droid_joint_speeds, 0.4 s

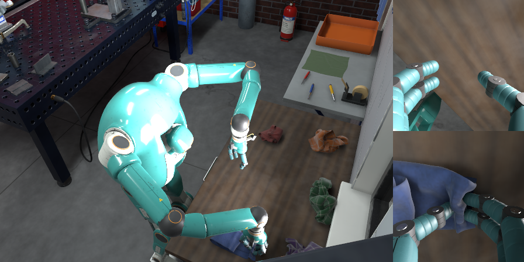R joints 72 41 -71 68 78 -77 42, 544 -193 798, 1 0 -100, 100 0 1, 8, tips 0 -13 143, 12 13 145, -12 12 145. L joints 86 52 -77 118 -93 83 44, 367 106 925, 0 0 -100, 76 -65 0, 49, tips 0 34 145, 12 -33 147, -12 -33 147. Torso joints 487. Base. Camera 658 -836 2078, -33 63 -70, 91 42 -4

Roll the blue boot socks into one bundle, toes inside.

[0.00, 0.00, 0.00, 0.00, 0.00, 0.00, 0.00, 1.00, 0.000, 0.044, -0.021, 0.000, -0.039, -0.016, 0.000, -0.037, -0.015, 0.00, 0.00, 0.00, 0.00, 0.00, 0.00, 0.00, 0.60, 0.000, 0.000, 0.000, 0.000, 0.000, 0.000, 0.000, 0.000, 0.000, 0.000, 0.000, 0.000, 0.000]
